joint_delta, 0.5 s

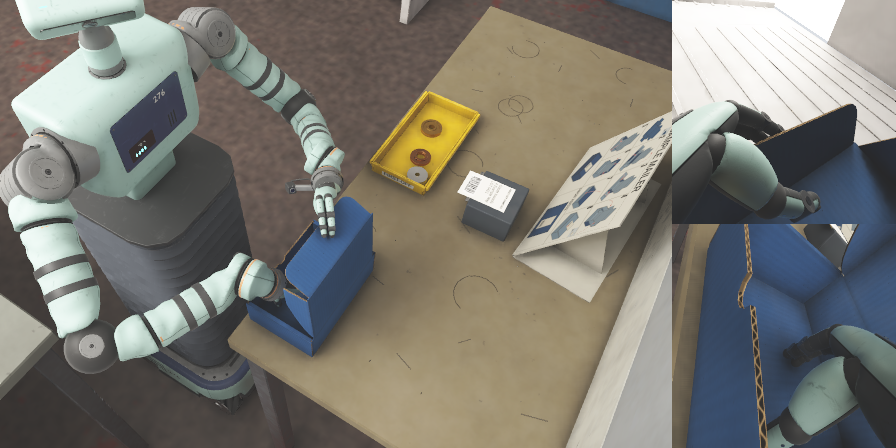R joints 51 43 -64 106 63 -60 39, 445 -53 913, 2 2 -100, 64 77 2, 80, tips 15 -4 103, 18 88 105, 4 89 105. L joints 27 28 -29 112 73 -12 -25, 486 -3 1133, 56 -74 -38, -22 30 -93, 44, tips 13 -9 104, 18 -69 106, 4 -63 105. Torso joints 329. Base. Camera 816 -519 2063, -29 48 -83, 85 52 0

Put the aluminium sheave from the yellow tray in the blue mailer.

R494493492484500509487501t501499500i500501499m502504500 L475562662637454190826507t500501501i500497499m500492500
